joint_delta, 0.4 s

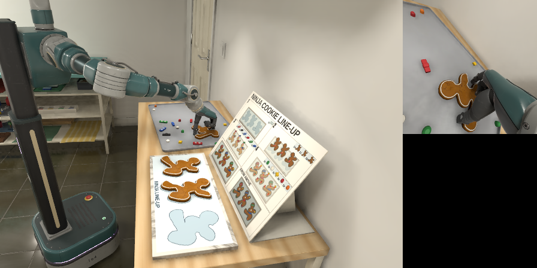R joints 18 88 -36 91 76 -36 19, 495 -517 17, 0 1 -100, 99 -16 0, 60, tips 15 -4 125, 15 97 125, 6 44 74, -10 41 66, -22 39 60. Torso joints 685. Base. Camera -259 -1273 554, 62 64 -46, 73 -68 5

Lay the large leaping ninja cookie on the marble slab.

R500499500499499500500487t500508500i500489500m500500500r500500499l501500500 B500500500
